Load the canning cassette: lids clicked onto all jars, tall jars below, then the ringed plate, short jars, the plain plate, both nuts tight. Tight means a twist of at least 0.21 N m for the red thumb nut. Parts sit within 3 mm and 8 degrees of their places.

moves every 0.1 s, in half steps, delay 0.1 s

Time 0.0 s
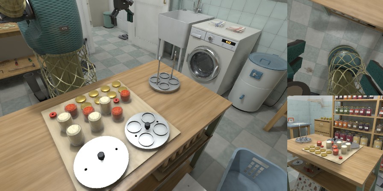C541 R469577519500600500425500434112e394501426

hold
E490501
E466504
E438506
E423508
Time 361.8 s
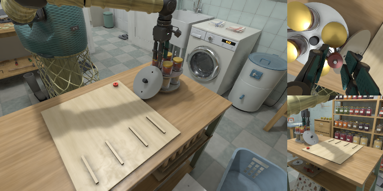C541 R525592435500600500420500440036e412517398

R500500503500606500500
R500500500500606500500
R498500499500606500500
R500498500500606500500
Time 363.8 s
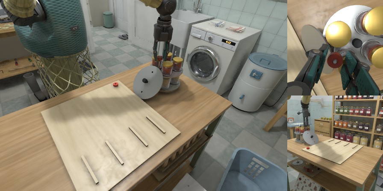C541 R525592435500600500599500485036e415485425

R500500500500594500500e506480531
R500498500500574500500e500498503
R500498500500546500500
Re500502497
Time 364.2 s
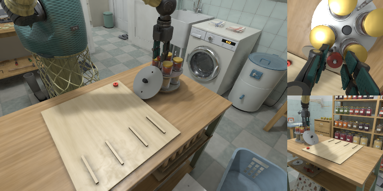C541 R525592435500600500571500429036e416482428

hold
R500500503500500500484
hold
hold
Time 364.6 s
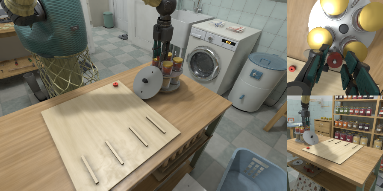C541 R525592435500600500568500426030e416483428

hold
hold
R500498500500472500493
R500498500500428500504
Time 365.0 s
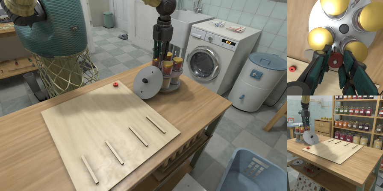C541 R525592436500600500574500432026e416483427

R500498500500402500500
R500498500500396500500
R500498500501394498500
R500498500501394498500
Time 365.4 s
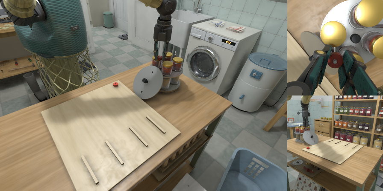C541 R525592435500600500600500502026e414491417

R500498500501396498500
R500498500501396498500
R502498501500394500500
R502498501500394500500e496532473
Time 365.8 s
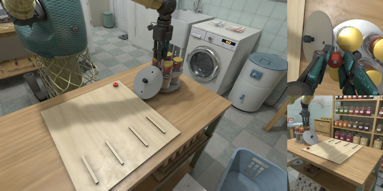C541 R525592435500600500568501573026e413499409

R500498500501394498500
R500496500501394498500
R500496500500394500500
R500496500500394500500
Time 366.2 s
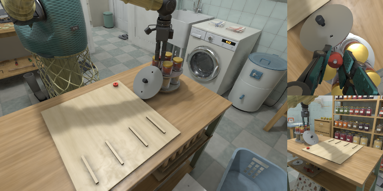C541 R525592435500600500495500600026e412506404

R502496501500394500500
R502496501500396500500
R502496501500396500500
R500496500500394500500
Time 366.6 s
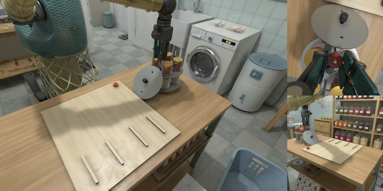C541 R524592435500600500425500567026e412513400

R500496500500394500500
R500496500500394500500
R502500501500394500500
R502502501500394500500
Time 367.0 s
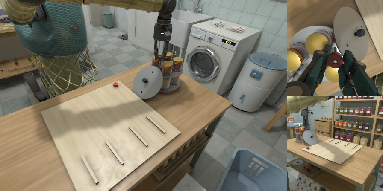C541 R525592435500600500400500493026e411519397

R502502501500394500500
R500500500500394500500
R500500500500394500500
R502500501500396500500
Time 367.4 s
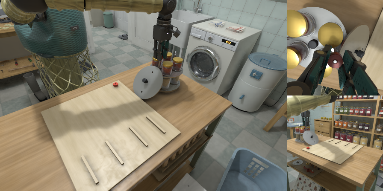C541 R525592435500600500436500423026e412524395

R500500500500408500500
R500500500498426499500
R500500500498454499500
R502498501500480500500
